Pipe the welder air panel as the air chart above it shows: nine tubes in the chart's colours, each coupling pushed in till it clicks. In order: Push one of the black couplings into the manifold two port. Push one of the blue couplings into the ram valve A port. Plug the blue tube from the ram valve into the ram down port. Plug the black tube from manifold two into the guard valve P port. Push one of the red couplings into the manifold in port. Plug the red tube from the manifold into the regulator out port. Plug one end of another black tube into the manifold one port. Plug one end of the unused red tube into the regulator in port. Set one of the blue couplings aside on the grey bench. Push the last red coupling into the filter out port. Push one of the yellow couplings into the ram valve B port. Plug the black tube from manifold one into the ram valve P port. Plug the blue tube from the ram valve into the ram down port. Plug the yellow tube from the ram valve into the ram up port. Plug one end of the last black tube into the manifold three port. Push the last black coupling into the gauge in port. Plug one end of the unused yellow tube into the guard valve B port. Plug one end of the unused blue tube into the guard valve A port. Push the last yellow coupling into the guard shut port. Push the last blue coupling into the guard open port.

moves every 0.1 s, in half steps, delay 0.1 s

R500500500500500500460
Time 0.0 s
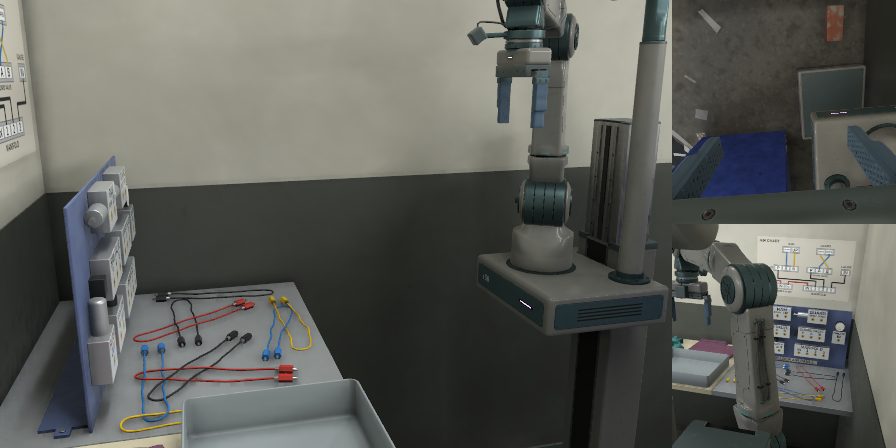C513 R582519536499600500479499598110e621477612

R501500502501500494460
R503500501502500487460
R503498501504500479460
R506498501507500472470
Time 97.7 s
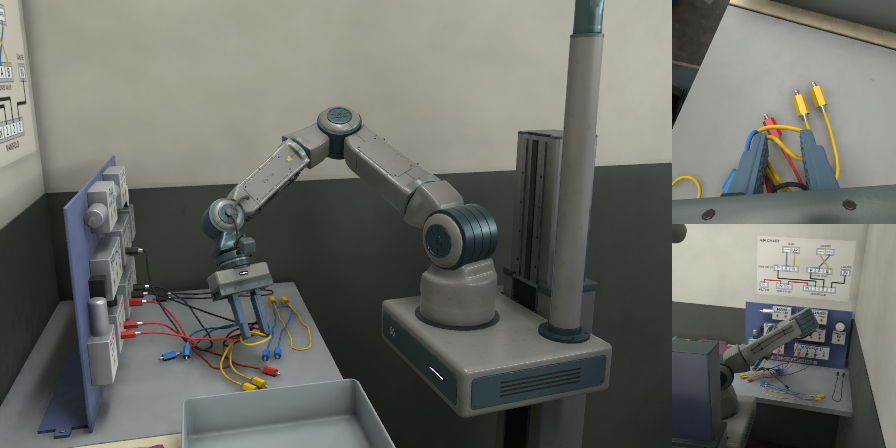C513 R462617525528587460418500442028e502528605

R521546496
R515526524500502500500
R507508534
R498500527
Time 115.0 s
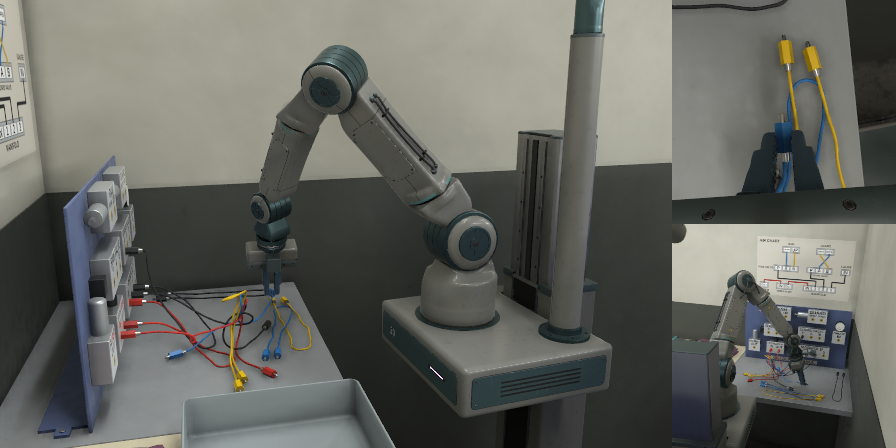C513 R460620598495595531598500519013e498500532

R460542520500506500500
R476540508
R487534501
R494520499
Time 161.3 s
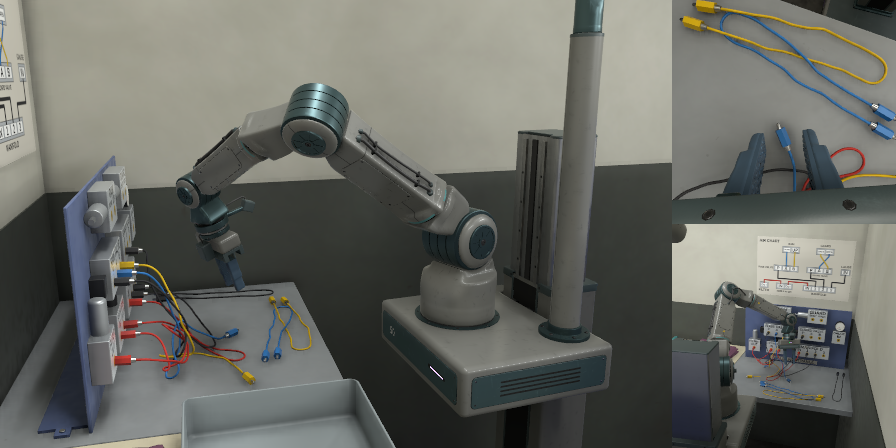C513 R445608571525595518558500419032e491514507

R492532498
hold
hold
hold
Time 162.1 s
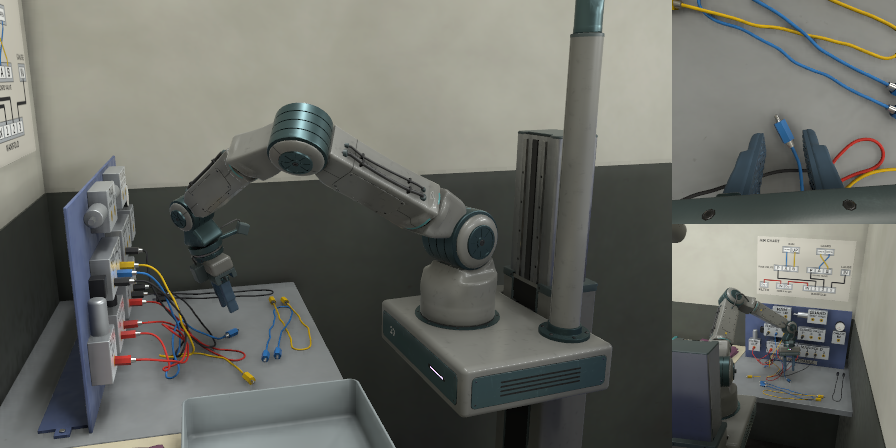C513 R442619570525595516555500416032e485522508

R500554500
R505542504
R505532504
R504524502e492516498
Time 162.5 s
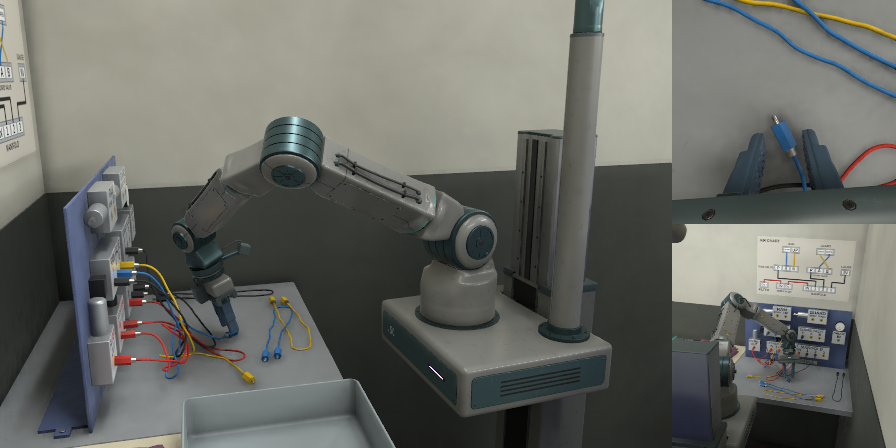C513 R442630570525596516555500416032e481527508

R501512502e496510498
Re499504498
hold
hold
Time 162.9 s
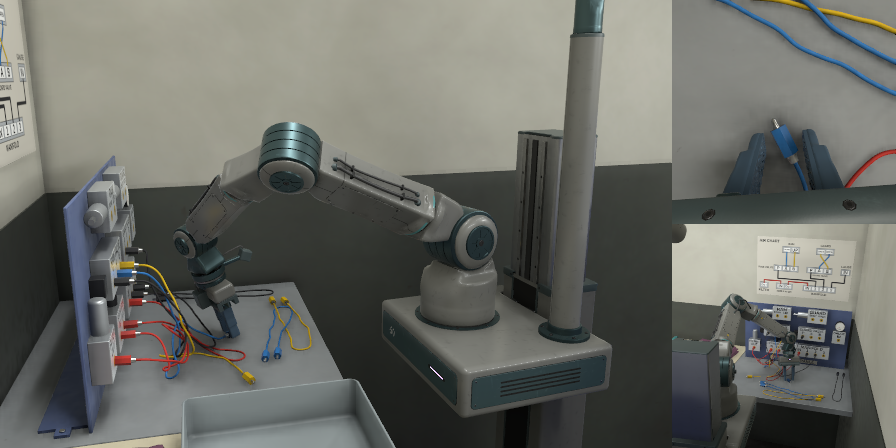C513 R442632571524596516555500416032e480530508

R502502499
hold
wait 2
R498500501500500500468
hold
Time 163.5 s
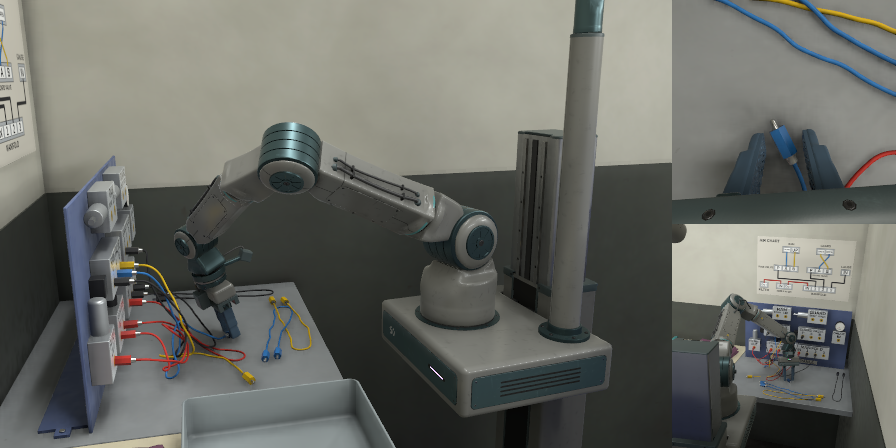C513 R442632570524596516555500416032e480530508

R500500500
hold
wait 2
R500496500
R500486500
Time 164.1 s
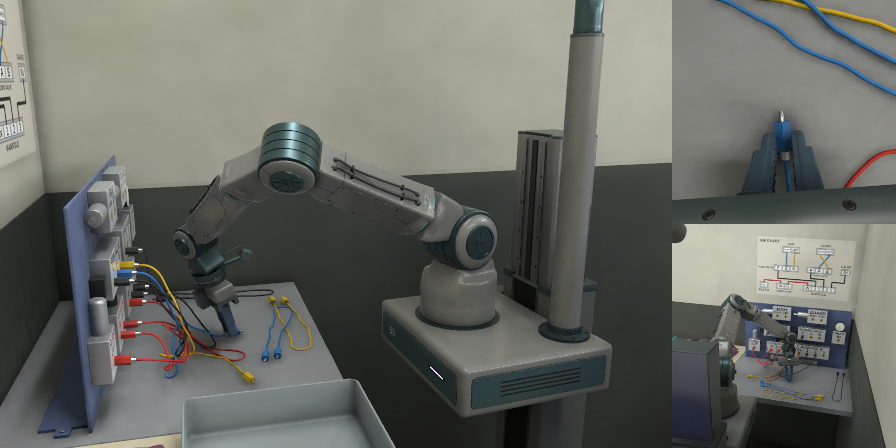C513 R442632570524596516555500416013e480530508

R500478500
R500476500
R500482500
hold
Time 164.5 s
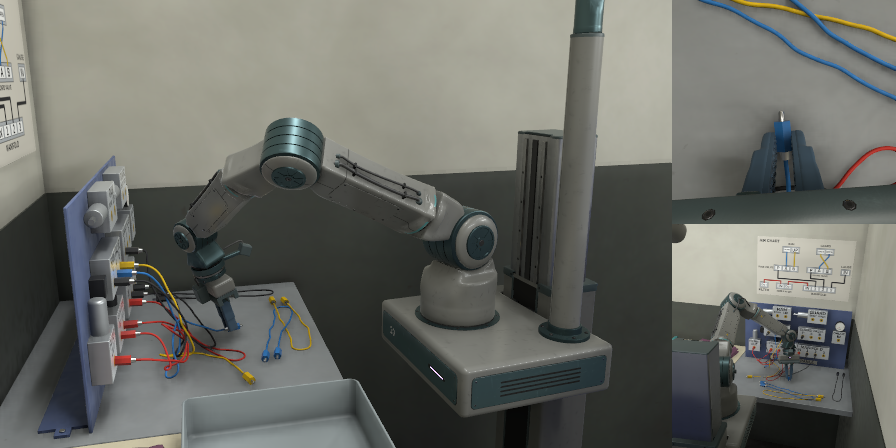C513 R442628570524596516555500416013e482527508

hold
hold
R509474504
R518448506
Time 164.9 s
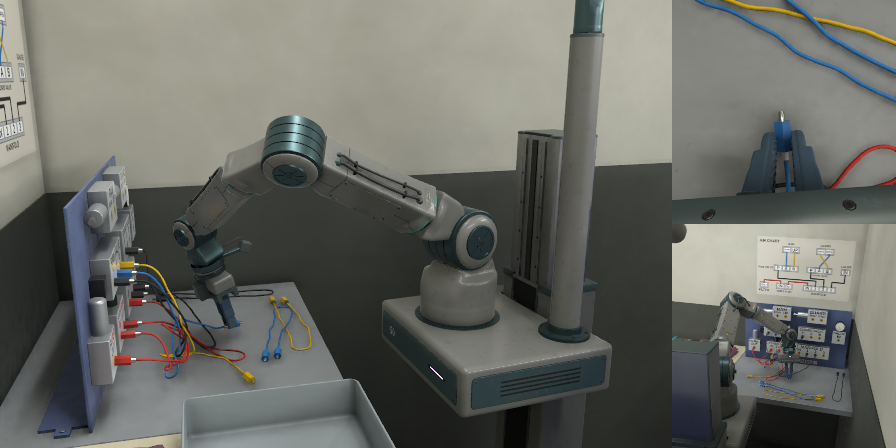C513 R442627570524596516555500416013e482527508

R521422504
R520410502
R517402501
R515400498
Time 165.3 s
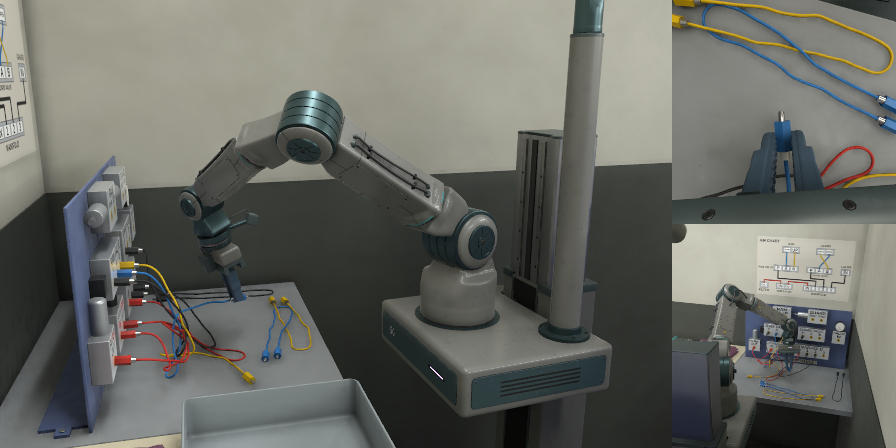C513 R447610571524596516555500416013e489517507

R509400495500496500500
R504402491500488500500
R493414481499468498500
R483430473501446497500e545466493
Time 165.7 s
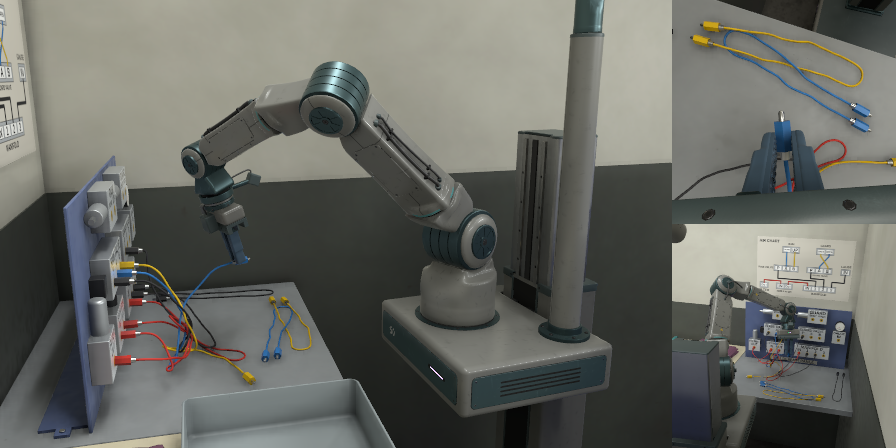C513 R448589570522596517560500420013e499506508

R473450467502432499500
R469464465500428500500
R470472467500428500500
R470472467500428500500
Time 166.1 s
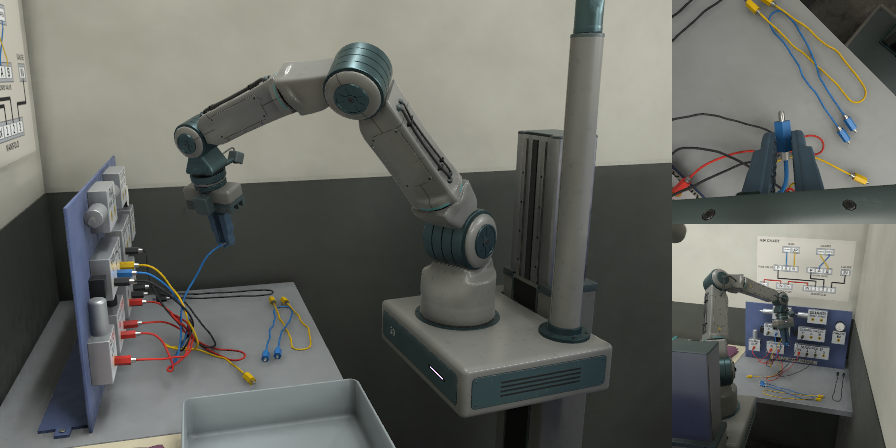C513 R443579563512596526591500459013e509499507

R469472465500428500500
R469472465500426500500
R469472465500426500500
R470472467498428501500
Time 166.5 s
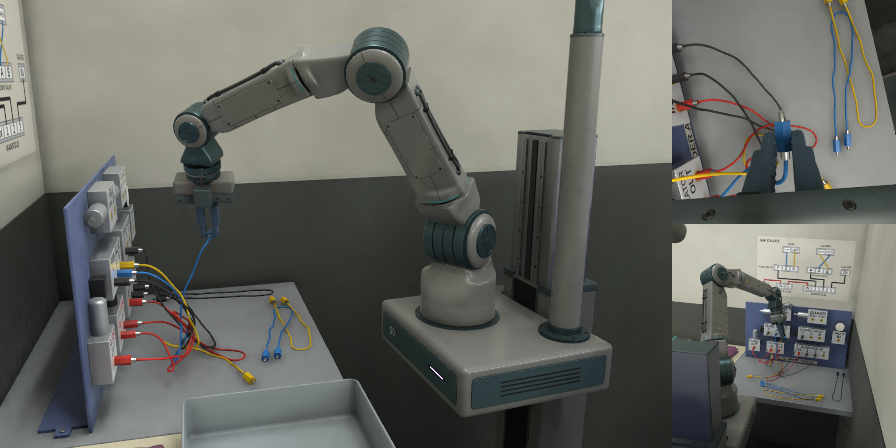C513 R436573556497596529599499513013e517493511

R470472467498428501500
R470472467500428500500
R469470465500428500500
R469472465498426501500
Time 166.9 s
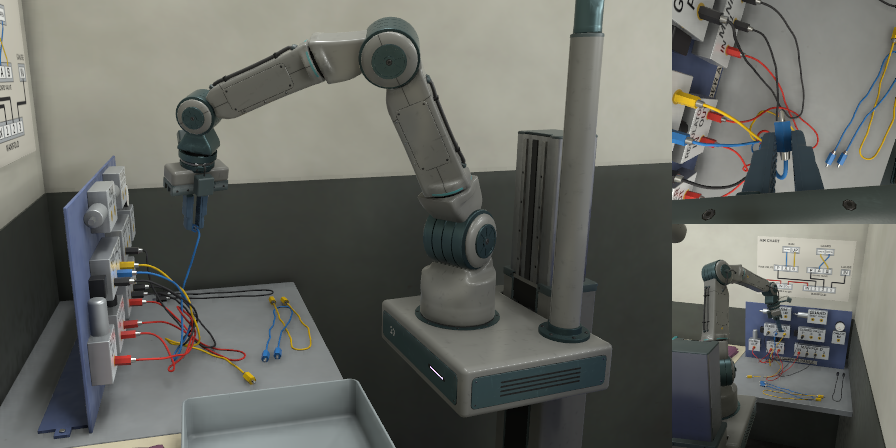C513 R429567548482596523579499562013e522488517

R472472466498426501500
R471472464501428502500
R468472463501428502500
R469472465500426500500
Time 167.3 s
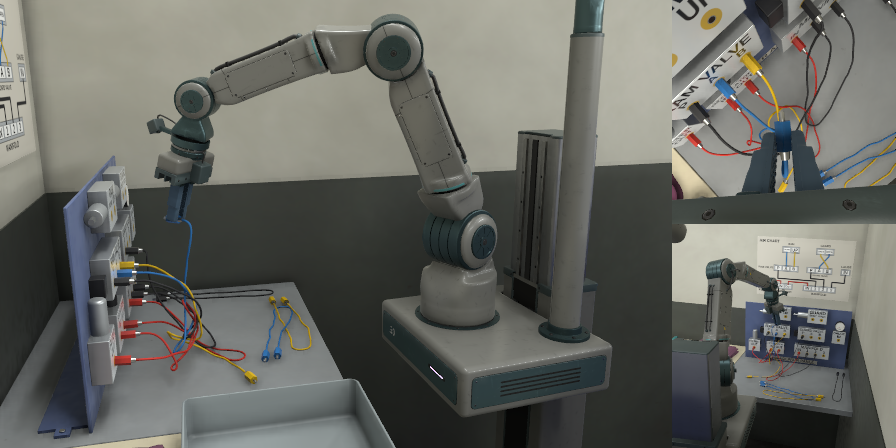C513 R423561541472596511535500594013e524485524

R468472468497426499500
R467476466498432501500
R459492471500452500500e461518498
R457508480500474500500e455524488
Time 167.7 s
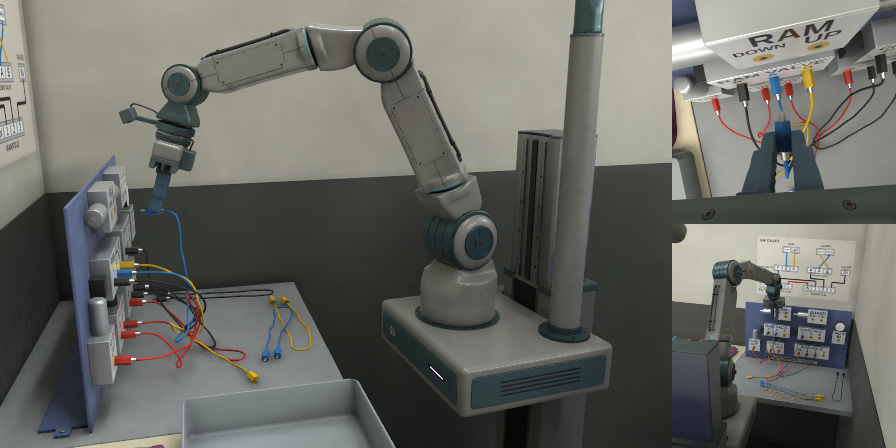C513 R416556534471596495485500599013e520486528

R469512488500490500500
hold
hold
hold
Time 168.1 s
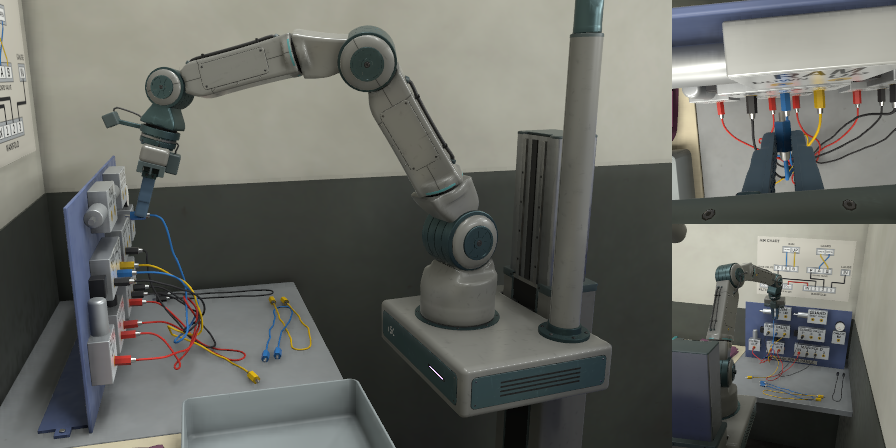C513 R411557532471596493478500598013e514490527

hold
R486498500
R473498498499498498500
R469500496
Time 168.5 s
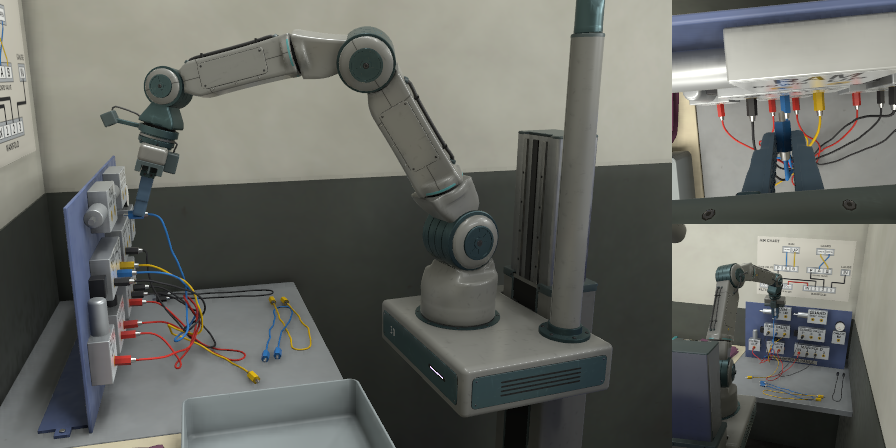C513 R409557532471596493478500598013e513490527

R474502495
R480500494
R478500495
R474500492501500502500
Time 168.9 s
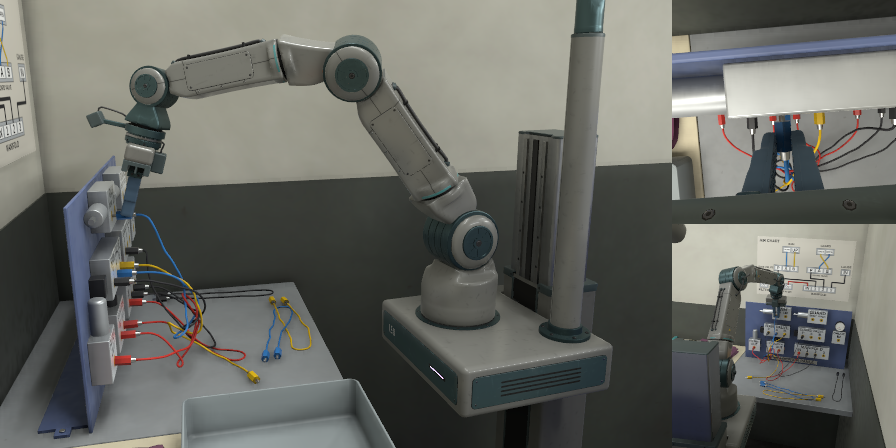C513 R404557531473596493477501597013e507494526

R471500492
R474502492
hold
R491502496
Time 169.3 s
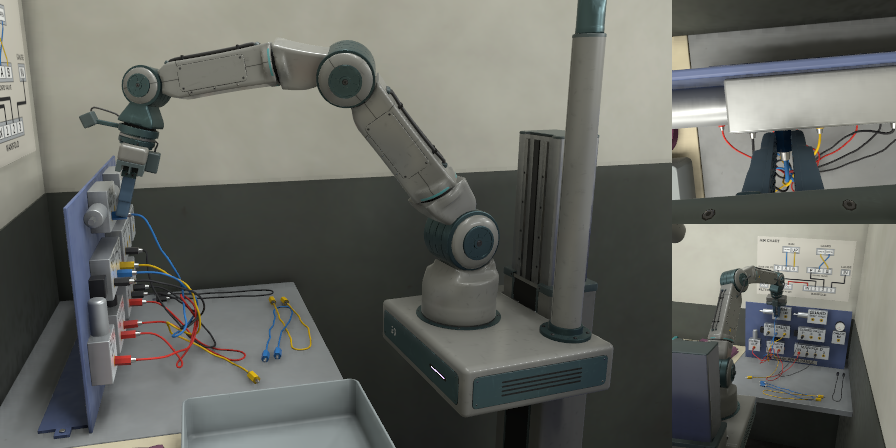C513 R402557531474596494478500597013e504496526

R497502499
R502500499
R504500500
R504500500
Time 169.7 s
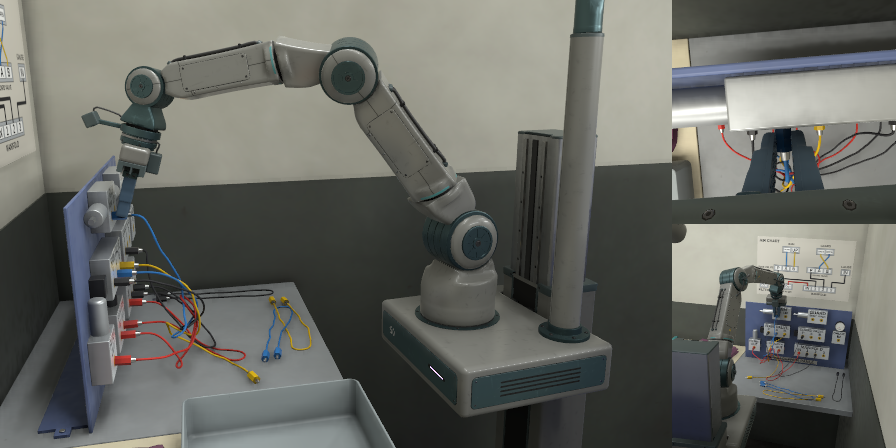C513 R402557531472596494478500597013e506495526

hold
hold
R504500500499500498515
hold
hold
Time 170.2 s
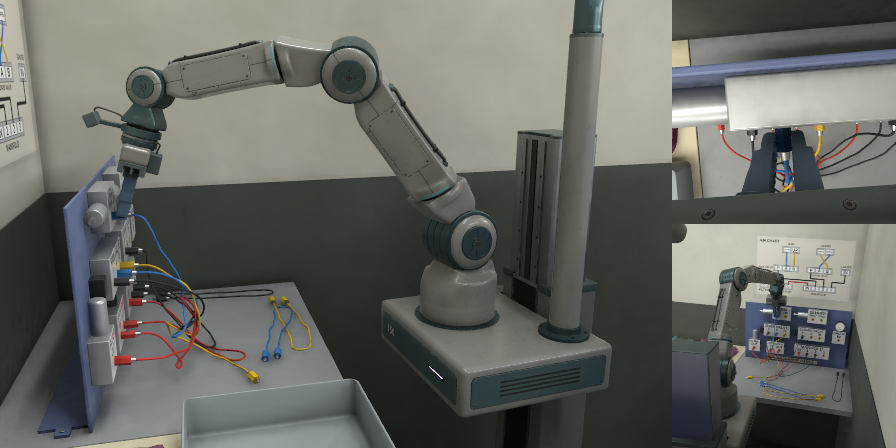C513 R402557531472596494478500597022e506494526

hold
R504488502
R511462503
R522434505500498500500
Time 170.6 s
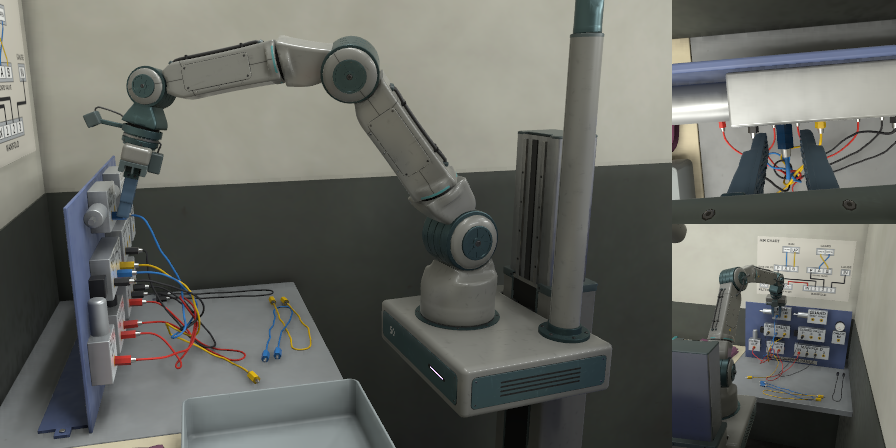C513 R403556531472596493478500597028e507494526

R530414507500496500500
R543434509499482503500
R559484508499458506500
R568534507497444507500
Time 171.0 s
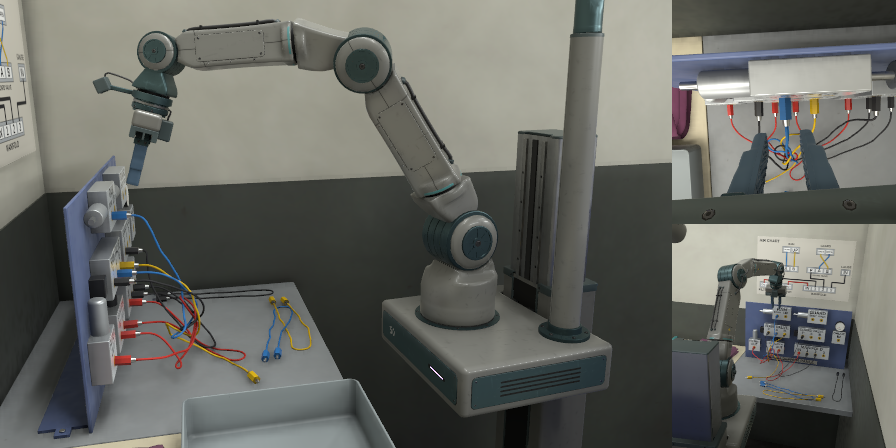C513 R410542532472596492472500596028e513489529

R563566506495440508500
R556582503495442508500
R553584502494442506500
R554582504493442504500
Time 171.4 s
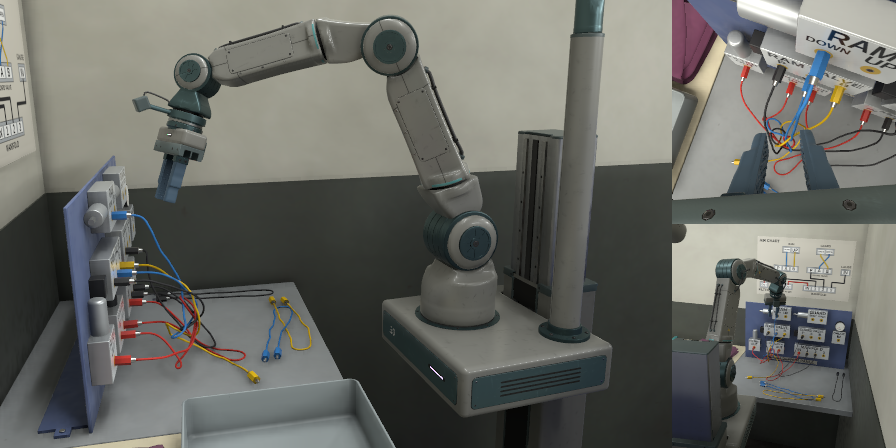C513 R423554533473594477435500576028e524483536

R554584507493442504500
R554586504493442504500
R554584504495442503500
R554582504494442501500e468514508
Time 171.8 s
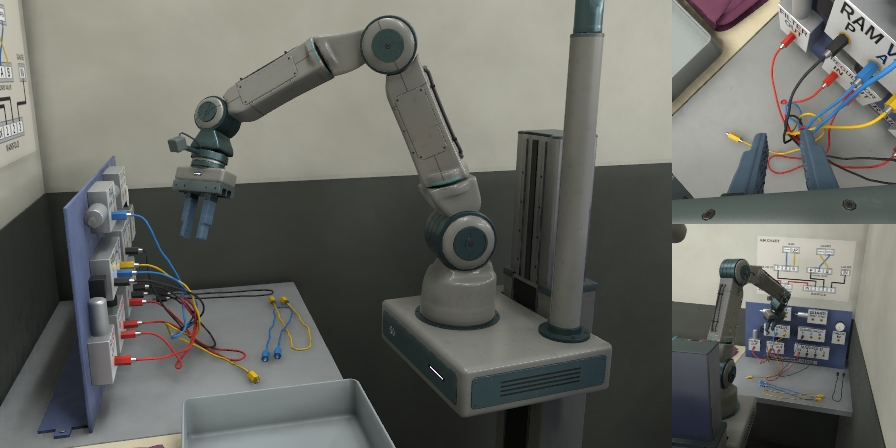C513 R435572534483591463409500542028e523484540

R554584504492440503500
R554584504491440501500
R555584506493442500500
R551576503493448500500
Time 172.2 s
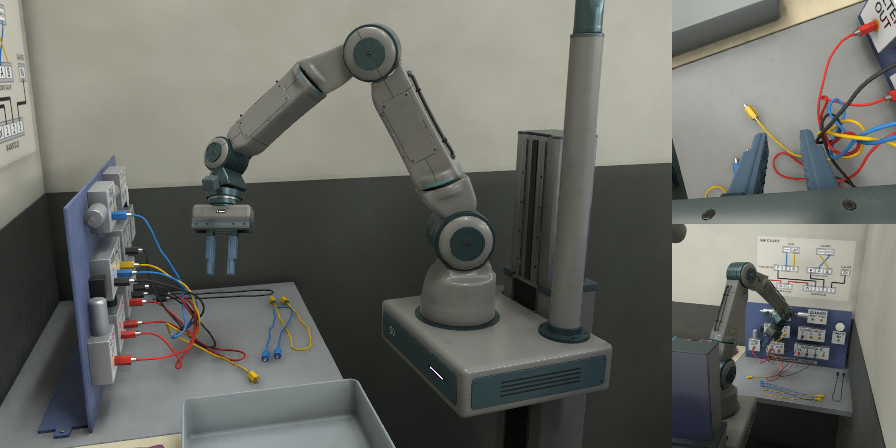C513 R446590534500589454400500499028e515487543

R542562503494456499500
R527540502497470499500
R511518503
R503504501500498500500
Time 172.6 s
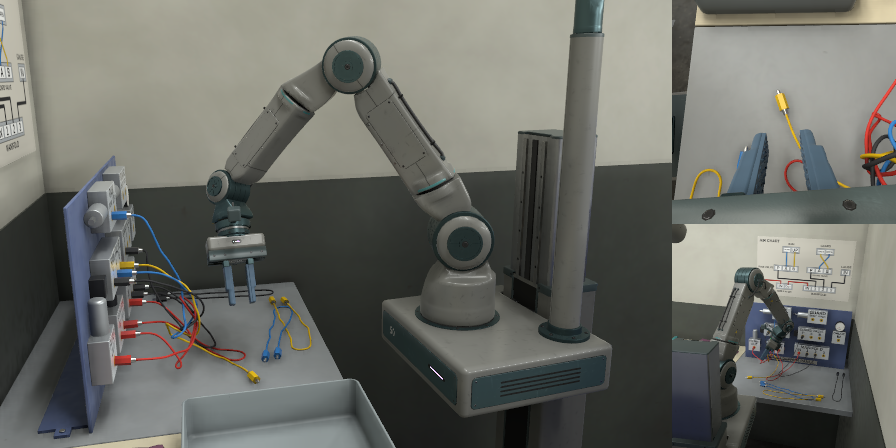C513 R455603535516587453405500467028e507492545

hold
hold
hold
R504518491500500500503
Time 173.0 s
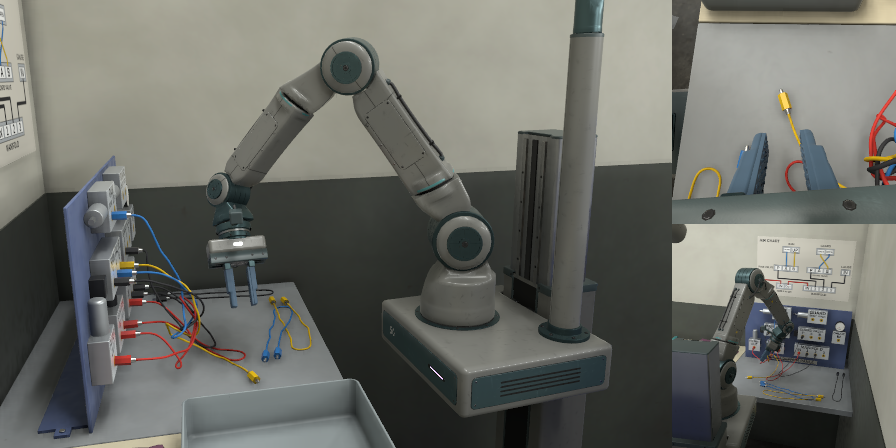C513 R455604535517587453406500467028e507492546

R508542479
R511562465
R513572459503500501500
R516574457e462528481
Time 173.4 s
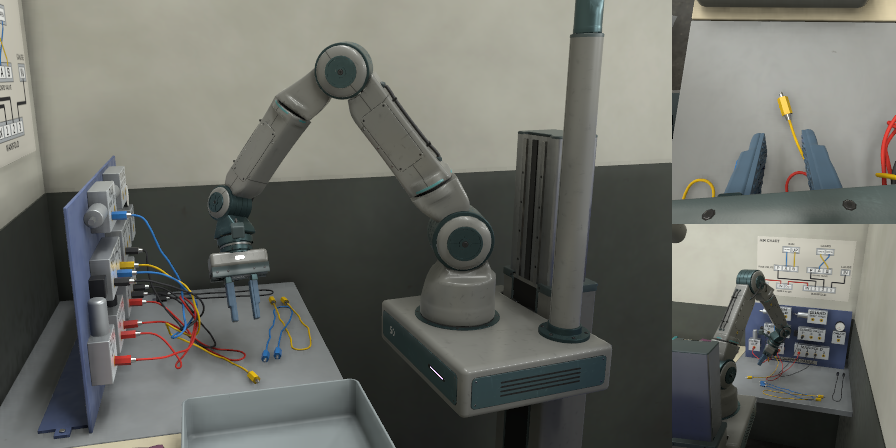C513 R457611531517587453406500467031e503495545

R516570457e463528483
R515560463500500500500e467528488
R511552472e472526493
R507540484e477522498
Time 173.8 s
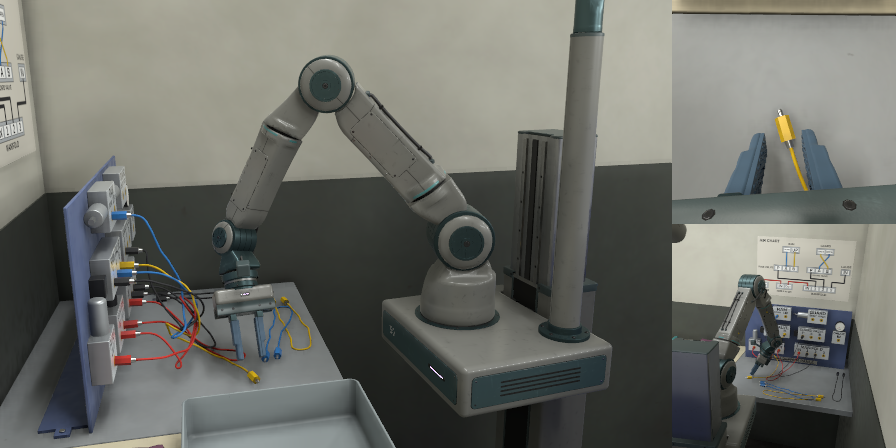C513 R460626522517587454406500466031e495501542

R505530492
R501514497
hold
R500500500
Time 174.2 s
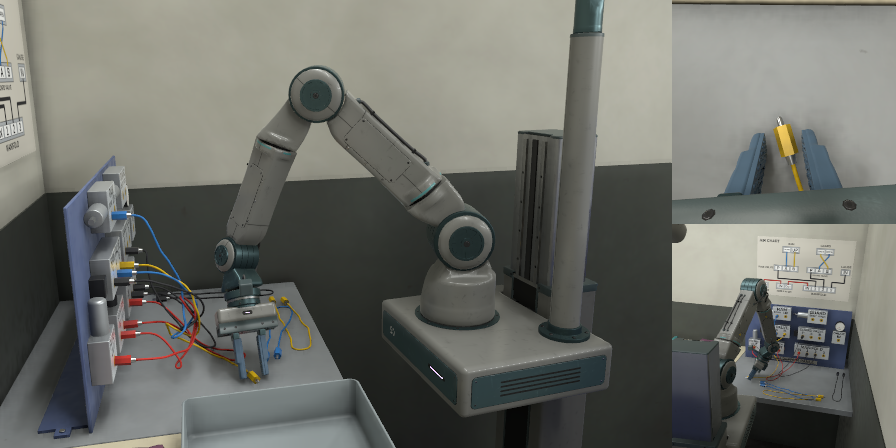C513 R461633519517587454406500466031e491505541

hold
R500500500500500500469
hold
hold
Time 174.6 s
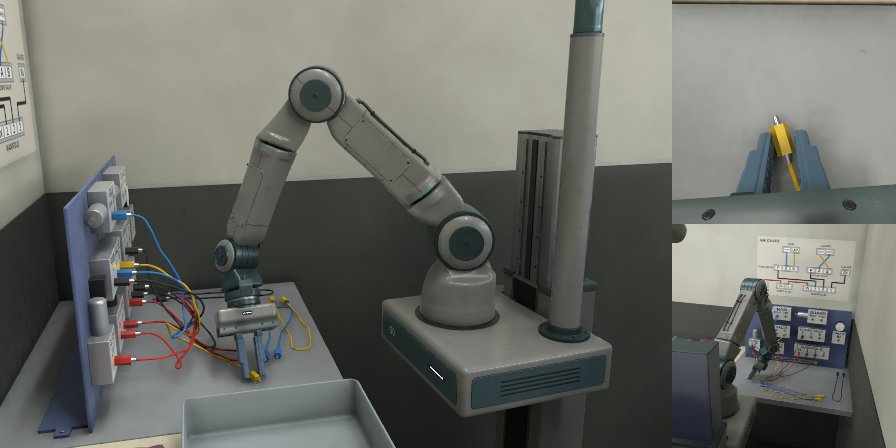C513 R461633519517587454406500466015e491505541

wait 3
R501496502
R498474504
R497446507
R496418509
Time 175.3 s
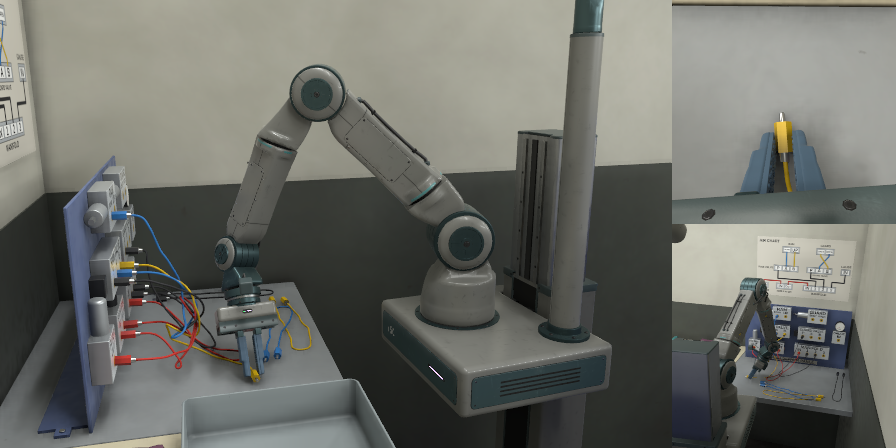C513 R460631520517587454406500466014e493503541

R496400512
R493392516
R489394516499504498500
R478396518499518498500
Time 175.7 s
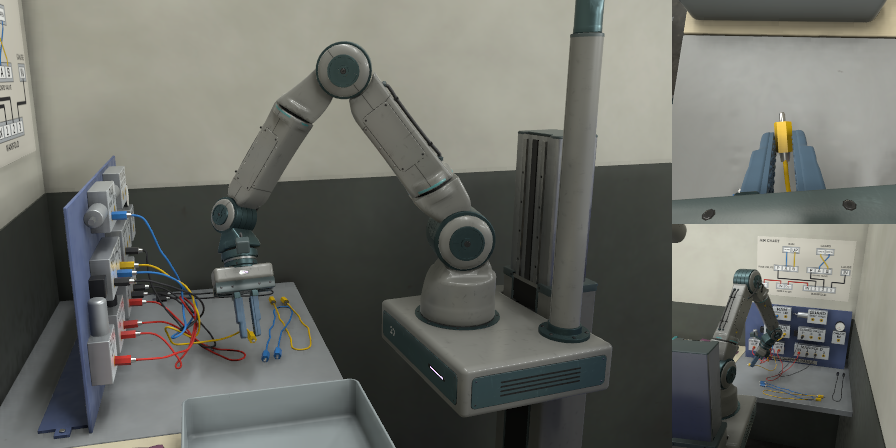C513 R460611522516587454406500466014e506493541

R464402522500534500500
R447410528500554500500
R433420532498570501500
R424428533498578501500
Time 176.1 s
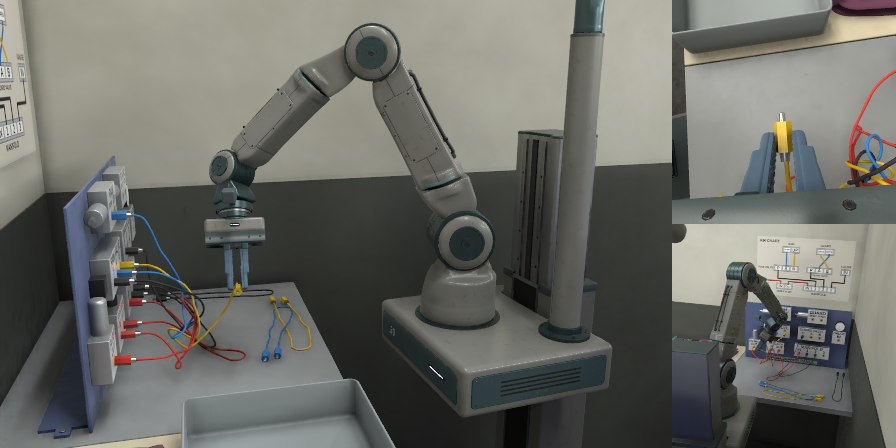C513 R452590527505587451400500490014e518486543

R422432534500580500500
R422434534500580500500
R423432536500582500500
R423432536500582500500
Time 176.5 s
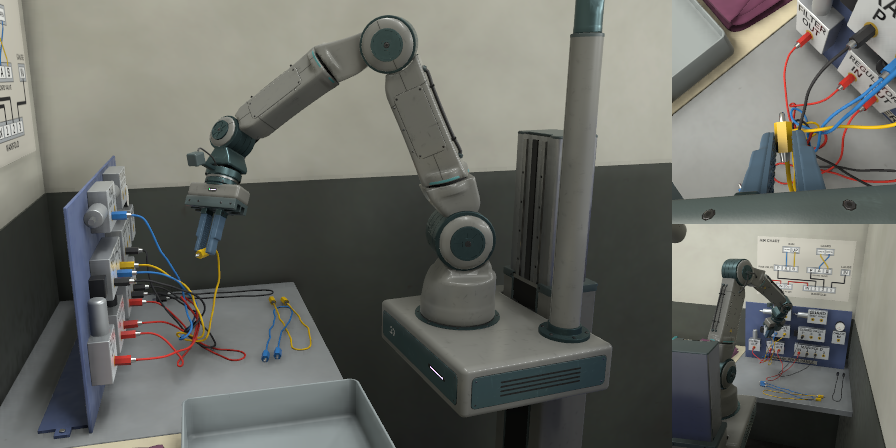C513 R436575535477587456412500547014e525483542

R422434534500582500500e509498476
R421436532500580500500
R424442528501574502500
R431468517501552502500
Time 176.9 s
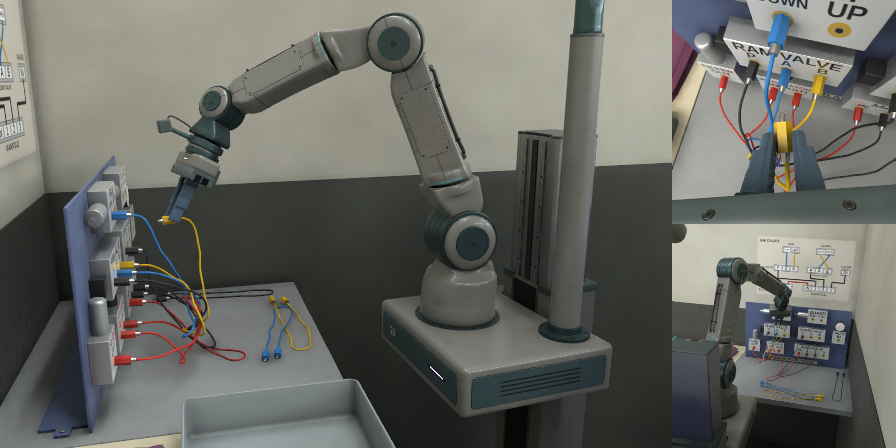C513 R420561542457587477454500589014e526483538

R444496501498526501500
R467508497498510501500
R490502499
hold
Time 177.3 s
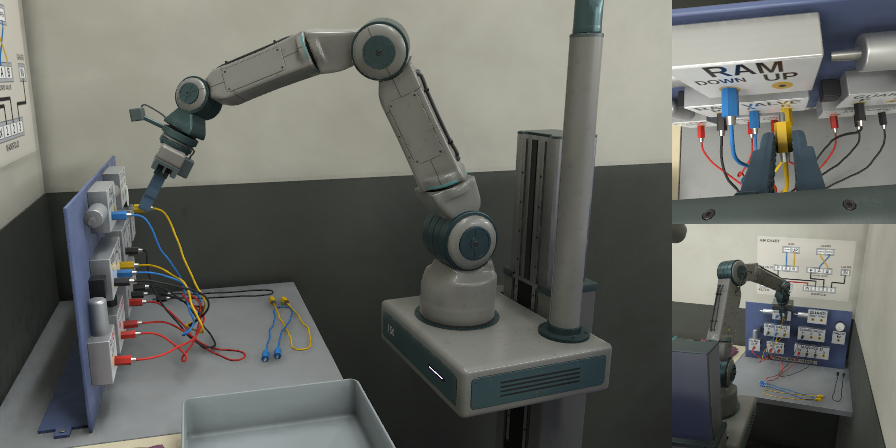C513 R408557544452587489478500597014e520486534

hold
hold
hold
hold
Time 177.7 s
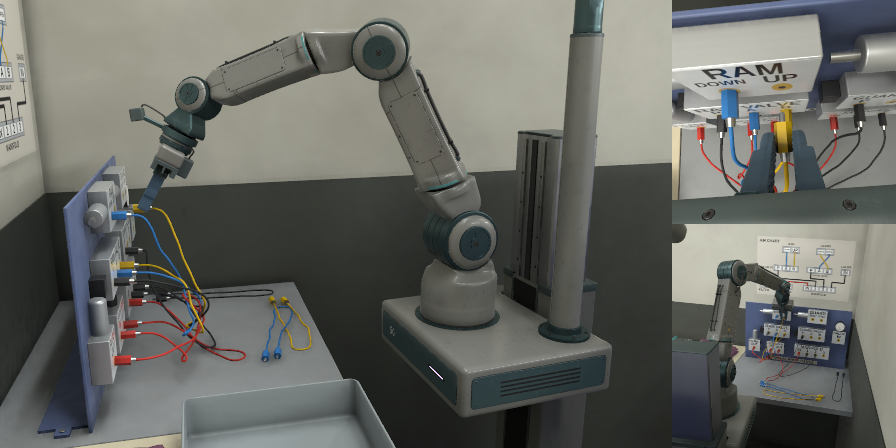C513 R408557544451587489478500597014e520485534

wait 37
R486502500502500496500
R472504496503500493500
R468506494501500494500
R472502493
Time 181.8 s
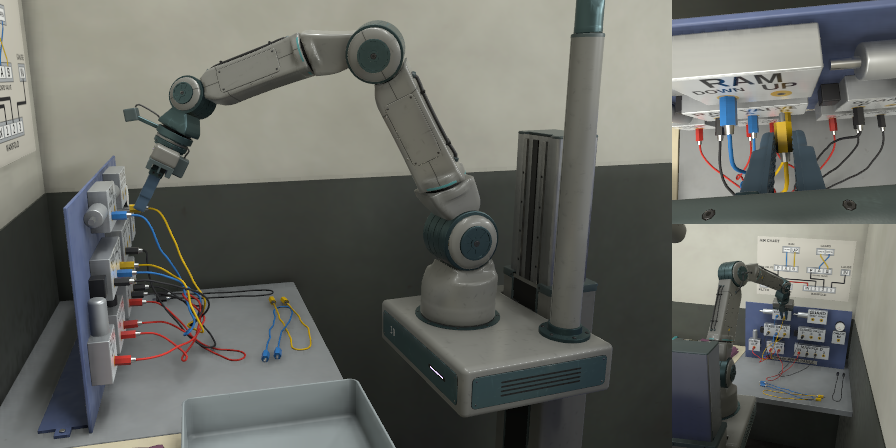C513 R405557544454588490478500597014e516487533

R478498495
R478500495
R474502492
R471502492
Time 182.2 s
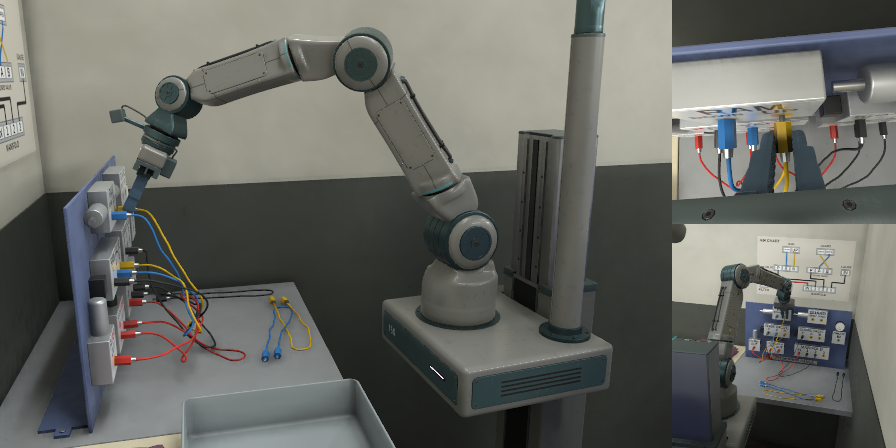C513 R401557543455589490478500597014e511490532

R472502493
hold
R489502497
R497502499
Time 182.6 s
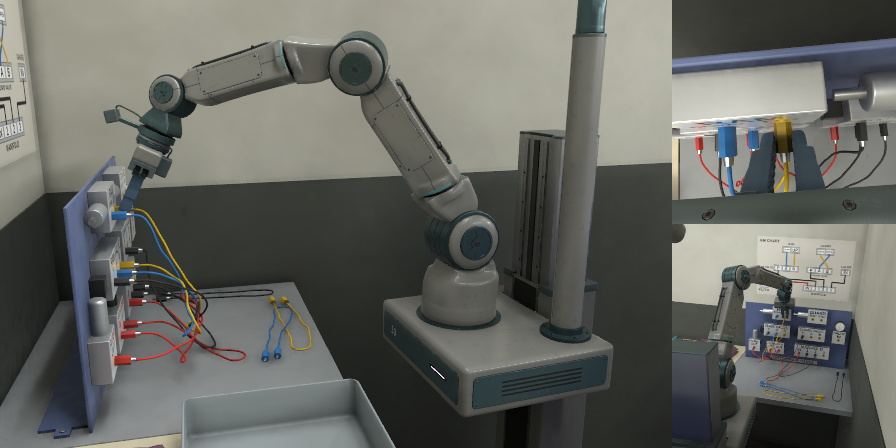C513 R399557543456589490478500598014e509492532

R503502501
R504500500
R504500500
hold
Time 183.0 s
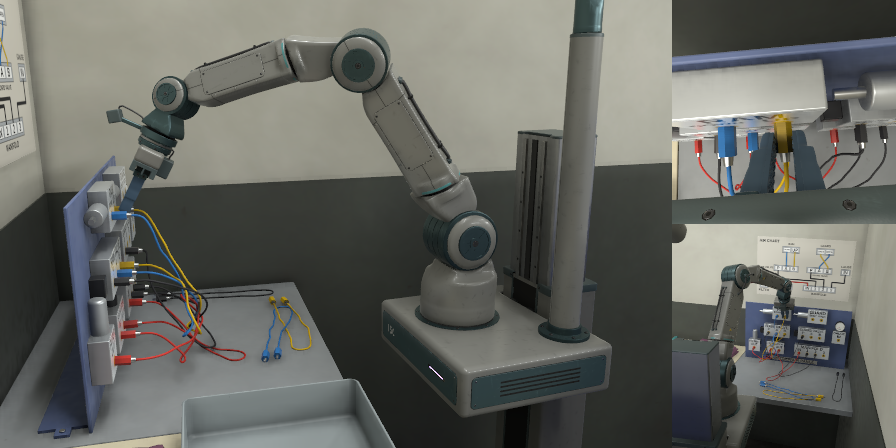C513 R399558543454588490478500598014e511490532

hold
R504500500499500498514
hold
R503500501
hold
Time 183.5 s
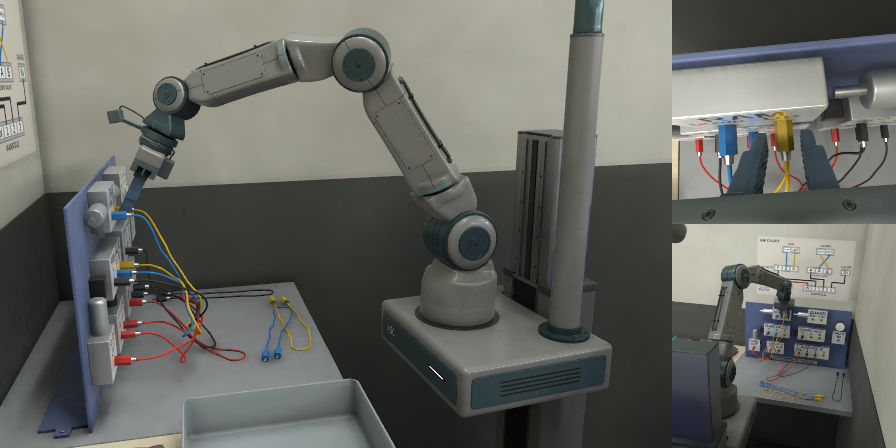C513 R400558543454588489478500598028e511490532

R507488503
R518466506
R525468525501502502500
R521498557501508502500
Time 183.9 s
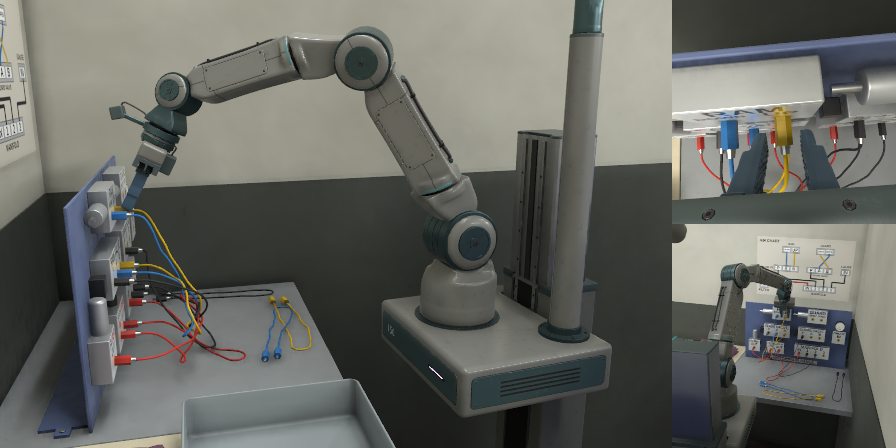C513 R401555543454588489478500598028e513489533

R513532581499512503500
R504554589499512503500
R501564589499512503500
R499568590499514503500e470516521
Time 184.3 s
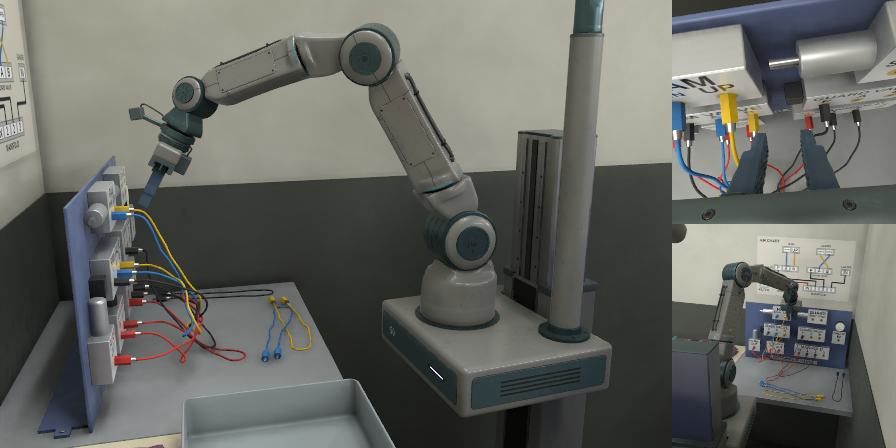C513 R405559558452587493485500599028e514488537

R499568590500514504500
R501568589500512504500
R501566589500512504500
R499566590499514503500
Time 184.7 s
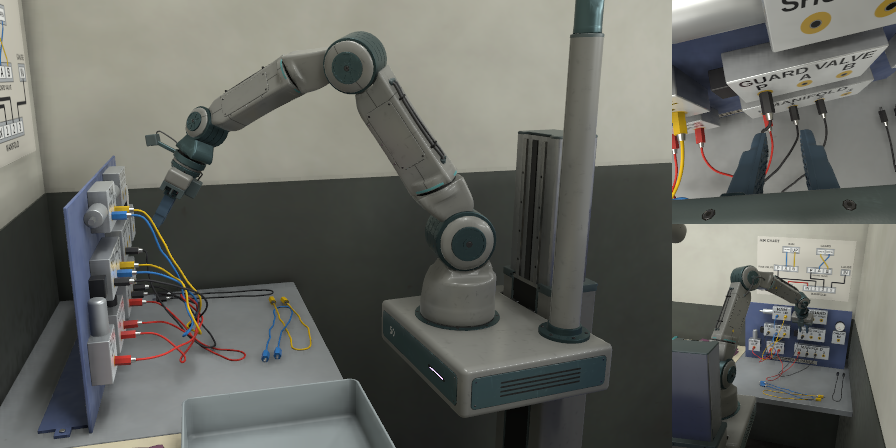C513 R405574577449586497494500600028e508492543

R499566590499514503500
R499566590500512504500
R501566589500512504500
R501566589500514504500
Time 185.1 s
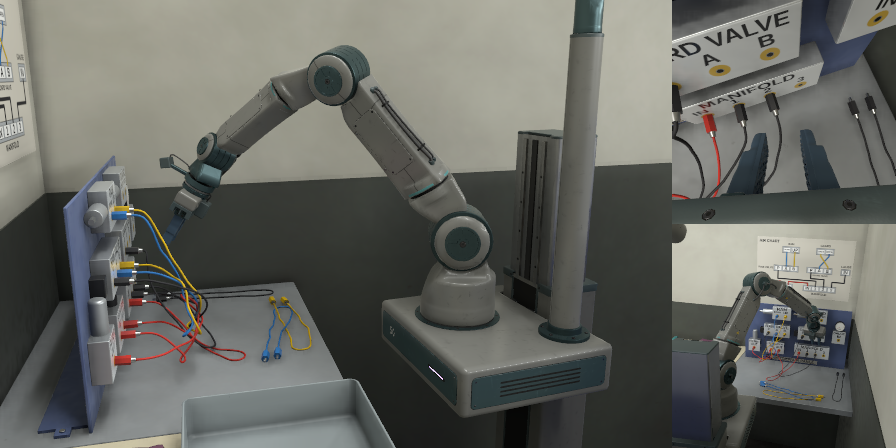C513 R405588596447585502504500600028e501497553

R500566587500514504500
R500568587500512504500e469544552
R493570580502512503500e465550550
R479576565501510502500e464558548
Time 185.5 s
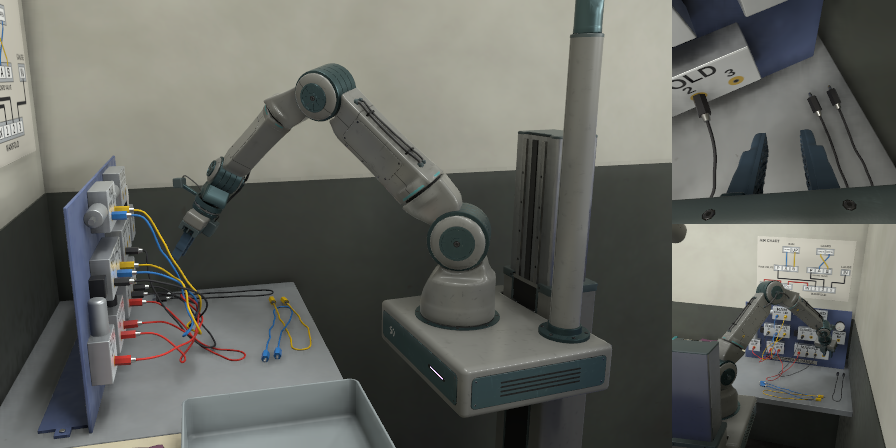C513 R405602615445583507513501599028e494506565

R471572544501506502500e464560541
R469562522e469554526
R475538506e478536514
R488516500e490516504
